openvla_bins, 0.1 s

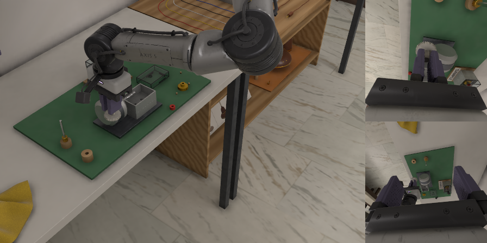R -402 -150 871, 1 75 67, -79 -40 46, 94. L -173 -40 1099, -4 74 67, -79 -43 43, 10. Camera 833, -1 -75 -67

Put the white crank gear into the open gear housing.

128 128 128 128 128 128 255 136 114 137 128 127 129 0
